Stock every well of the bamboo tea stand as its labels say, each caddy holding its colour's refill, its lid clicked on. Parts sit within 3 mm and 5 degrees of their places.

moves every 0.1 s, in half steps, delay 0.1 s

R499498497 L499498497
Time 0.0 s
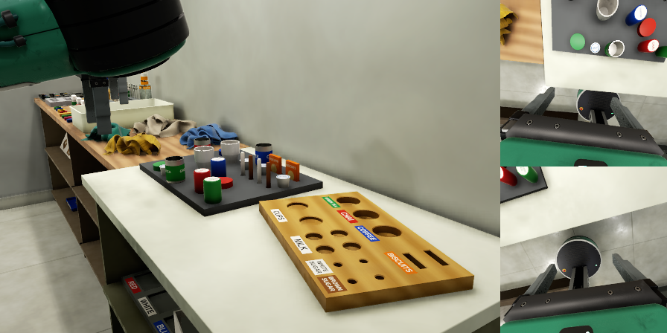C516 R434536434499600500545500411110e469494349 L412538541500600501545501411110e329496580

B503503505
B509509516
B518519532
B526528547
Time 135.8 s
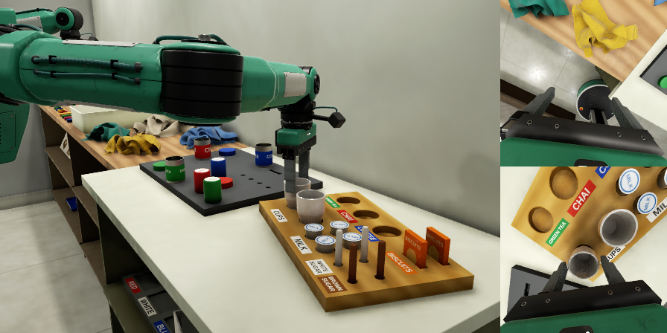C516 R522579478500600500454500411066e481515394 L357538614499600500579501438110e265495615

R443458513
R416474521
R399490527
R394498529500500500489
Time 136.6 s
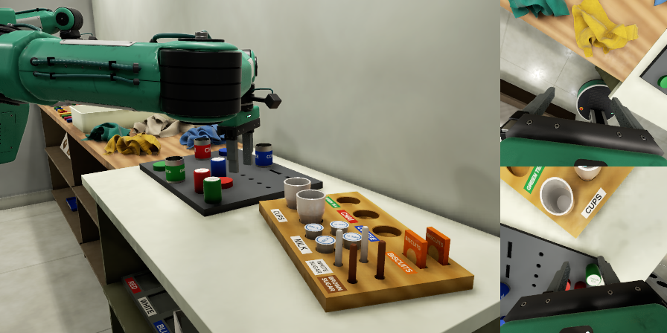C516 R489572488501600500454500411055e482514395 L357538614499600500579501438110e265495615

R436518517
R463518509
R482512503
R494504498
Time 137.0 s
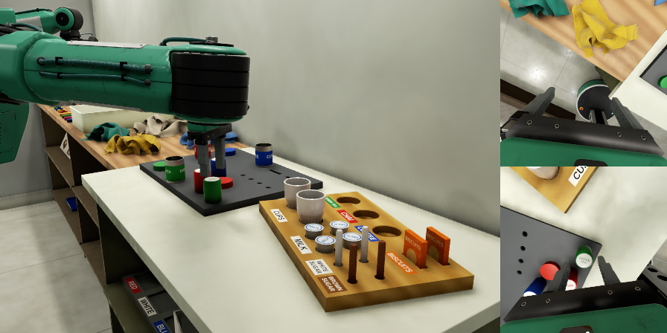C516 R475575492501600500454500411055e484516399 L357538614499600500579501438110e266495615

hold
hold
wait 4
R499500497
hold
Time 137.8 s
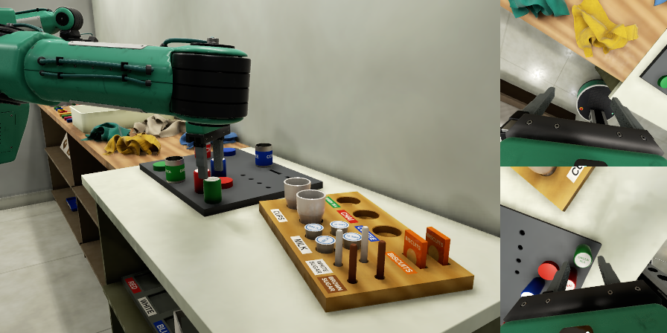C516 R474576492500600500454500411055e484516399 L357538614499600500579501438110e265495615

hold
hold
R500504500
R500512500
R500520500
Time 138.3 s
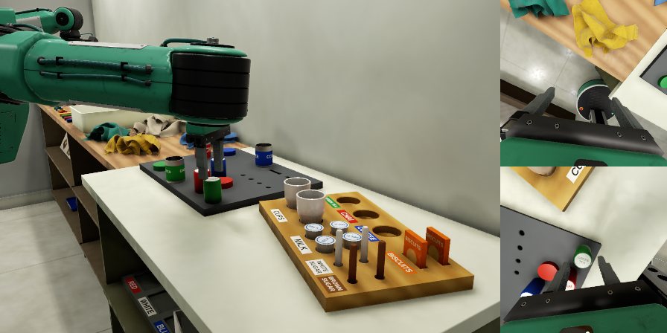C516 R474576492500600500454500411055e484516399 L357538614499600500579501438110e265495615

R500524500
R498516499
R498506499
hold
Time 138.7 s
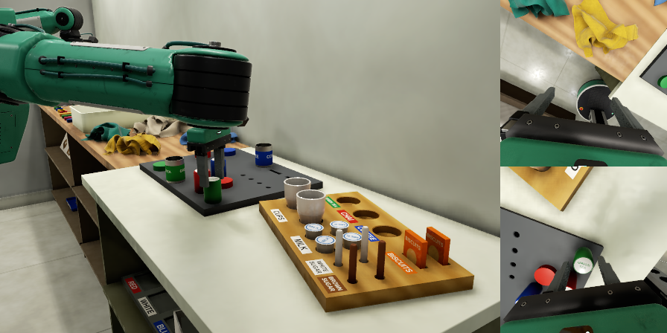C516 R475581492500600500454500411055e484517399 L357538614499600500579501438110e265495615

hold
R498498499500500500483
hold
hold
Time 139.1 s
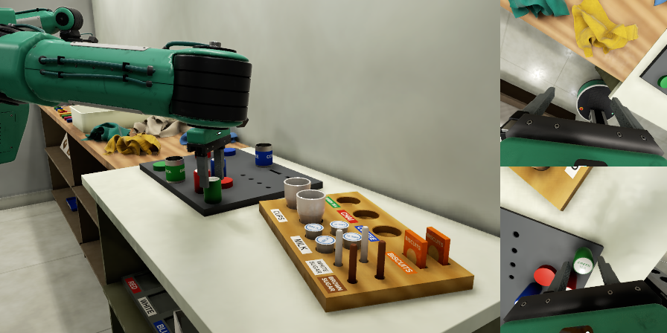C516 R475581492500600500454500411043e484517400 L357538614499600500579501438110e265495615

hold
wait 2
R498484499
R497466501
R491438510
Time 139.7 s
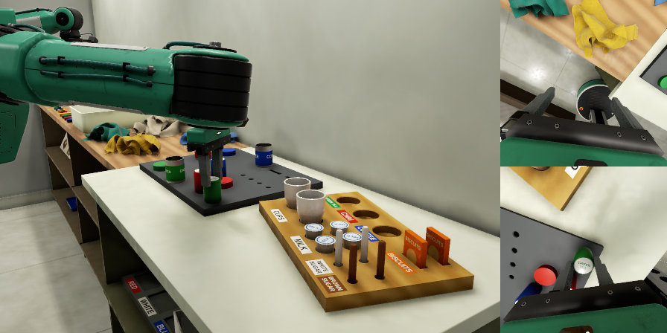C516 R474580492500600500454500411040e484517400 L357538614499600500579501438110e265495615

R481420521
R468418542e525494554
R455430563e534494586
R445452579
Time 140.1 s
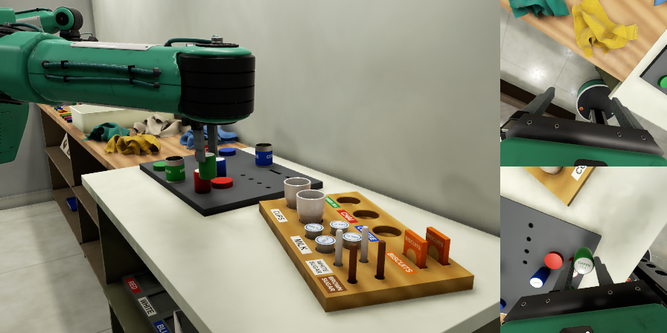C516 R471566497500600500454500411040e487515405 L357538614499600501579501438110e265495615

R441472586
R438488589
R436498589
R438504583
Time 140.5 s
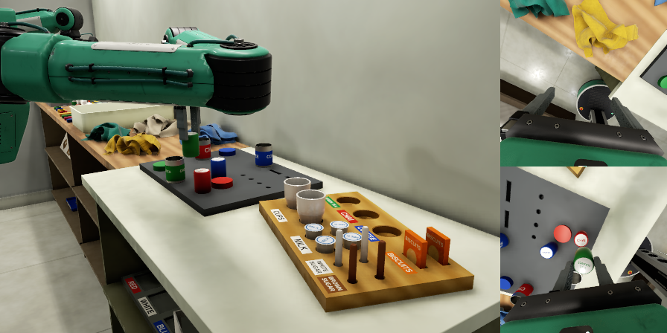C516 R459559515500600500454500411040e493516429 L357538614499600500579501438110e266495615

R444506577e500508605
R459510556502500501500e498502573
R477512533e497504541
R490508512e499506516
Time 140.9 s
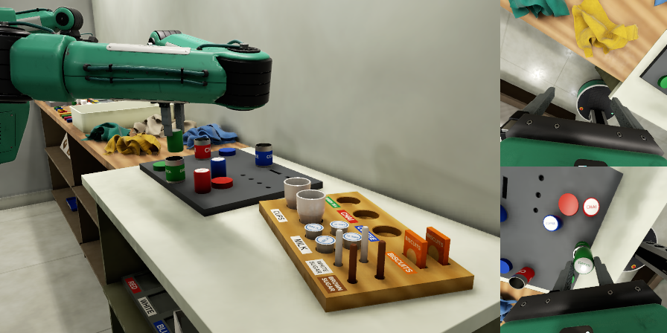C516 R448560531500600500454500411040e493518451 L357538614499600500579501438110e265495615

R497502501e498508508
Re501504498
hold
hold
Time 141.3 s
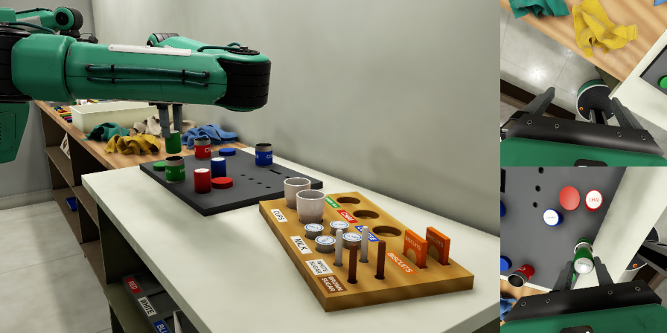C516 R447562533500600500454500411040e493519453 L357538614500600501579501438110e265495615

hold
hold
R499510497
R497520497
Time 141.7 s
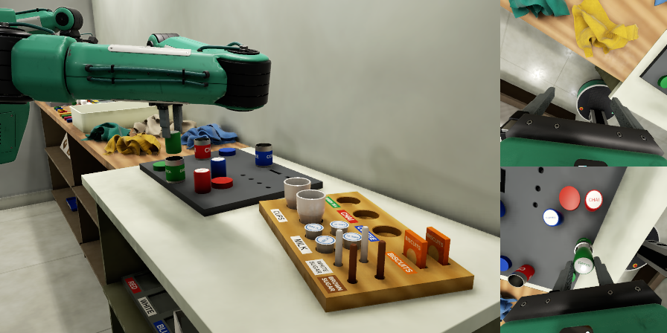C516 R447562533500600500454500411040e493519453 L357538614500600500579501438110e265495615

R497524497
R499524497
R501530498
R501540498
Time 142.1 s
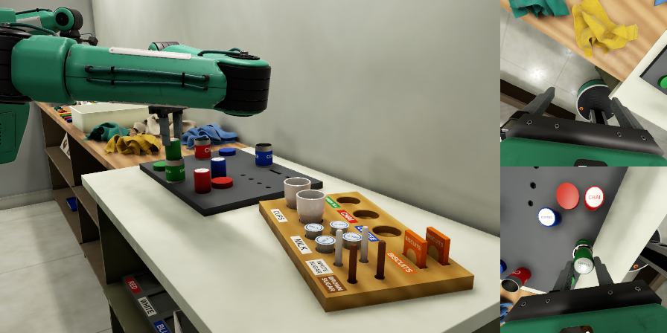C516 R446567533500600500454500411040e493521453 L357538614500600500579501438110e265495615

R499546497
R499544497
R498528499
R500510500
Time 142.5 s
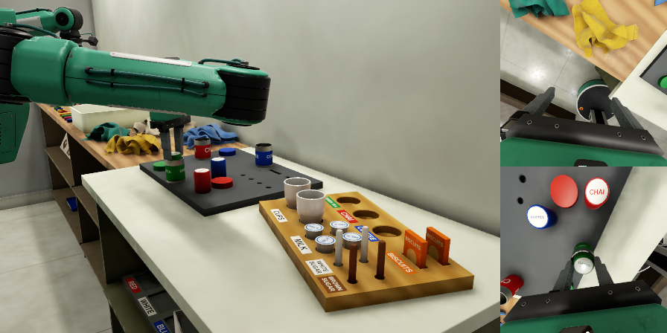C516 R446577532500600500454500411040e493526452 L357538614500600500579501438110e265495615

hold
hold
hold
R500504500500500500509
hold
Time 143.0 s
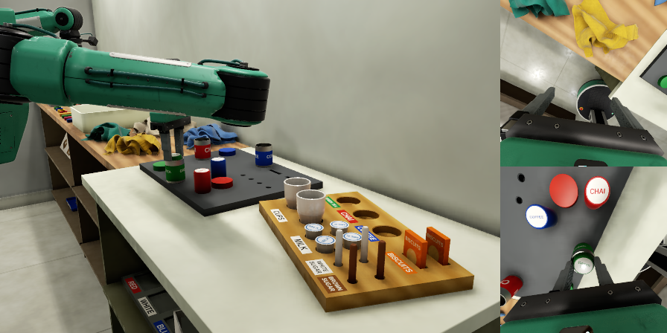C516 R446577533500600500454500411040e492526452 L357538614500600500579501438110e265495615

R499504497
hold
R499498497
R496488501
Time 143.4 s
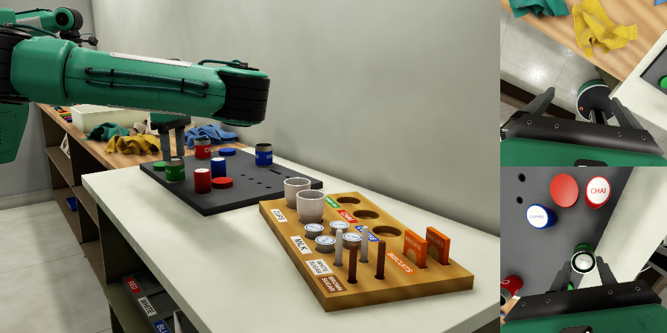C516 R446577533500600500454500411048e492526452 L357538614500600500579501438110e265495615

R489478515
R480472536
R471480558
R464496575
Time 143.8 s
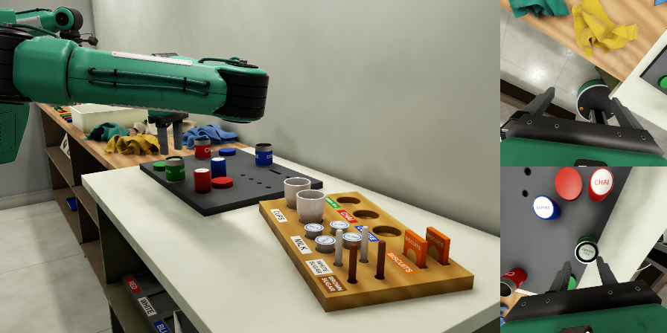C516 R444573538500600500454500411049e492525457 L357538614499600501579501438110e265495615

R459510582500500500521
R459520582
R465532571
R472546554
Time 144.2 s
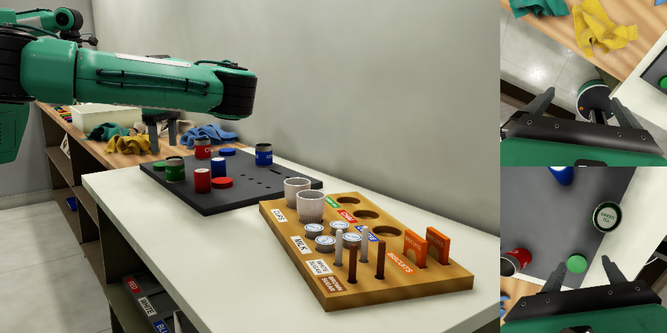C516 R436576556500600499454499411070e487527476 L357538614499600500579501438110e265495615

R483550532
R493540515
R499522502
R499508497
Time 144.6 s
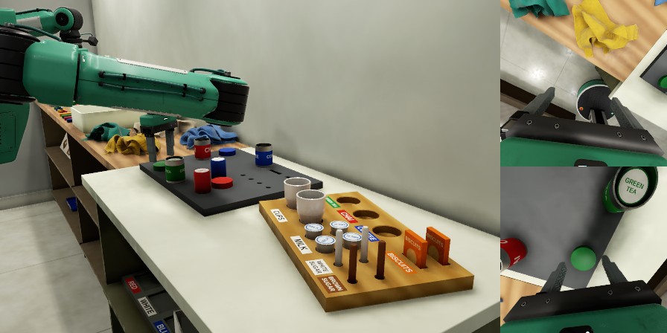C516 R432585562500600499454499411070e483532484 L357538614500600500579501438110e265495615

hold
hold
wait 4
R501498496
hold
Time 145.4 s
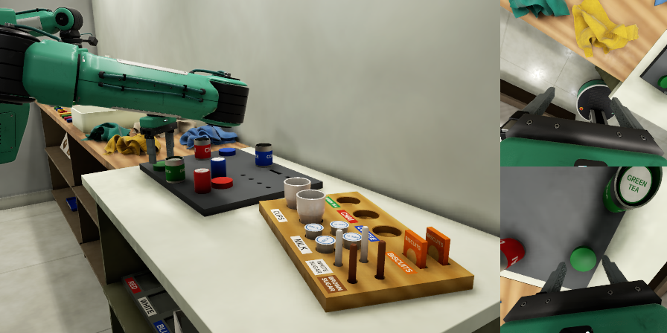C516 R432586562500600500454500411070e483533484 L357538614500600500579501438110e265495615

hold
hold
R501508498
R501520498
R501528498
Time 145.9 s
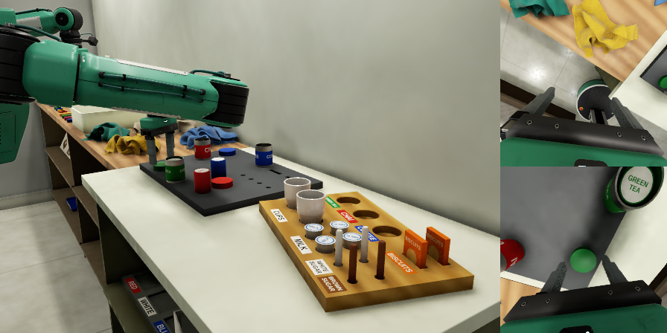C516 R433587562500600500454500411070e483533484 L357538614500600500579501438110e265495615

R501528498
R501518498
R499508497
hold
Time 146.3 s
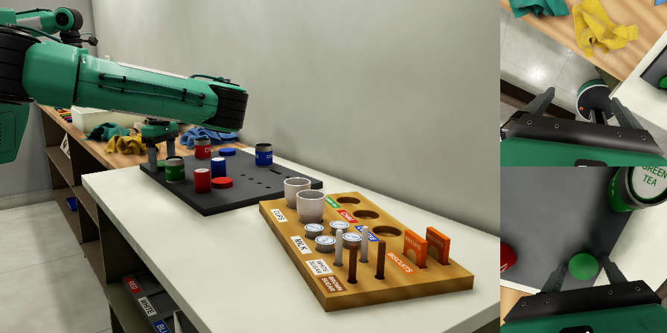C516 R433592562500600500454500411070e482535483 L357538614500600500579501438110e265495615

hold
R501498498502500501460
R501498498502500501460
R501498498500500500460
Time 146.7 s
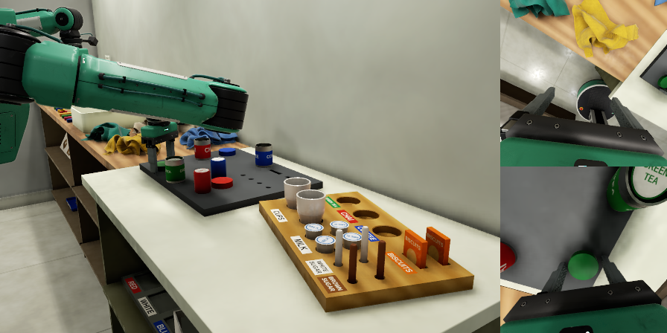C516 R432592562500600500454500411056e482536483 L357538614500600500579501438110e265495615

R501498498500500500490
R501498498500500500490
R501498498500500500490
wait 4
R499484496
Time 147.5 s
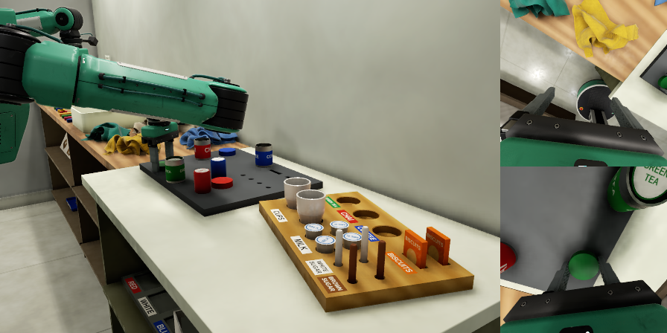C516 R433592562500600500454500411054e482536483 L357538614500600500579501438110e265495615

R499464496e506478502
R503436490501500498500
R505416483499500497500
R512406468497500495500
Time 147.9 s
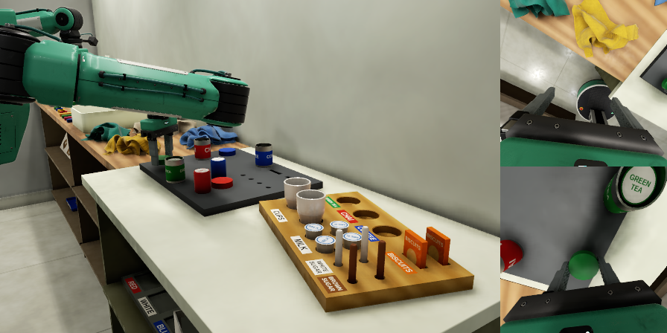C516 R433585561501600500454500411054e483531483 L357539614500600500579501438110e265496615

R520412450494500492500
R529436427493500487500
R536464413492502485500e523456447
R540490408490502484500e523450440
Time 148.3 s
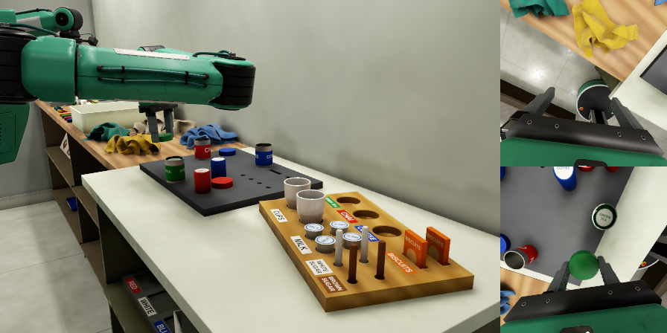C516 R437568552506600498454501411054e487522478 L357538614500600500579501438110e265496615

R538504413490500484500
R527514435493500489500
R516514463495500494500
R505510483
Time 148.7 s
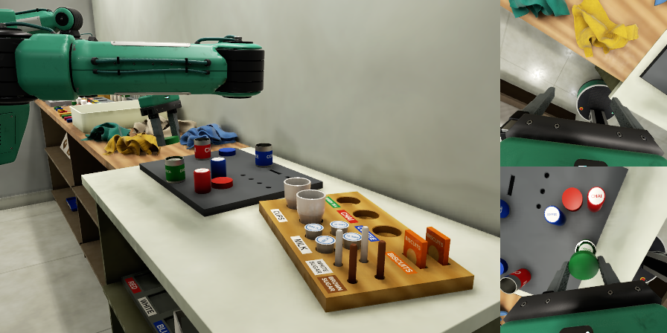C516 R444568535517598492454501411054e491515465 L357538614500600500579501438110e265496615

hold
hold
hold
hold
R502518501
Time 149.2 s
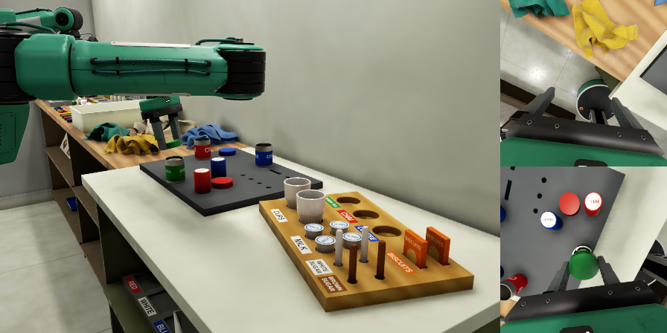C516 R445569533517598491454500411054e492516464 L357538614500600500579501438110e265496615

R502536501
R503536499501500498500
R503524497
R508510494
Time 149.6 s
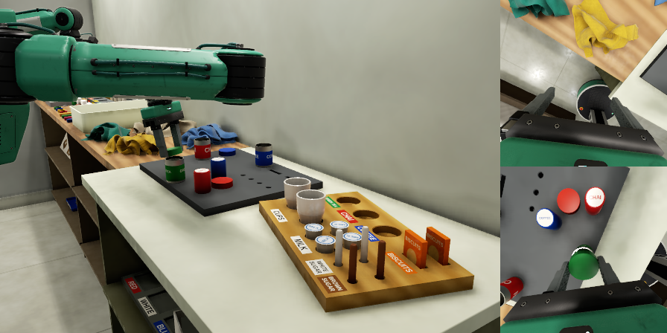C516 R446575533518598491454500411054e492519464 L357538614500600500579501438110e265496615

R514504490501500503500
R511502491506500508500
R506506494510500516500
R504508495512500523500
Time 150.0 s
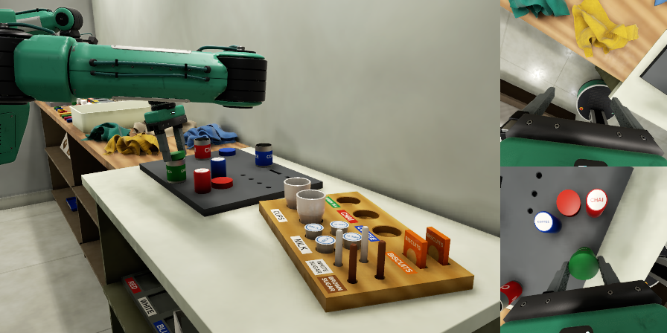C516 R448577532516598492454501411054e492520460 L357538614500600500579501438110e265496615

R503510497512500523500
R503506499508500515500
hold
hold
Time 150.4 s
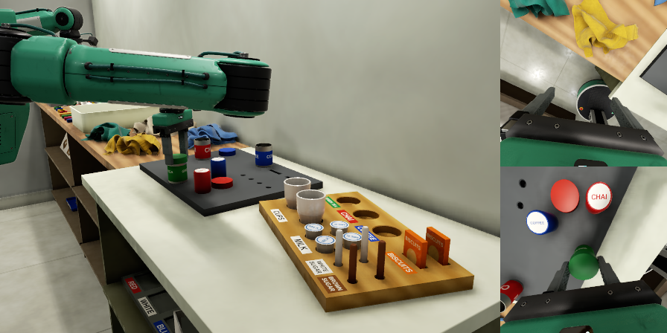C516 R449579532501600500454500411054e493522451 L357538614500600500579501438110e265496615

hold
hold
R499506497
R499516497
